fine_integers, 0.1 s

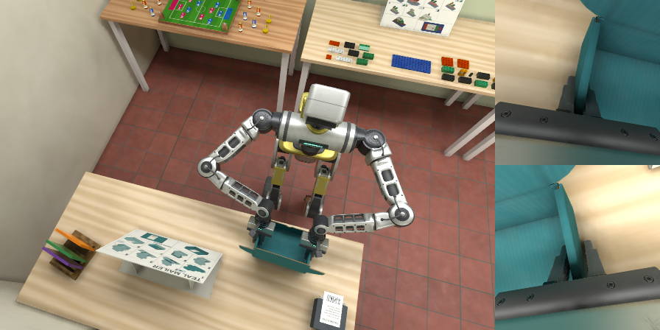R 470 -140 804, 47 -3 -88, -8 -100 0, 23. L 485 89 805, 47 -3 -88, -7 -100 -1, 10. Base. Camera 752 -83 2188, -41 -13 -90, -24 97 -2
46966,-13992,80424,30340,-1182,7509,2326,48458,8865,80482,30359,-1142,7584,962,0,0,0

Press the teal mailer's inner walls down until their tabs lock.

47262,-13867,78859,30214,-1239,8010,3128,49143,8638,78854,30169,-1266,8049,2167,5,0,0
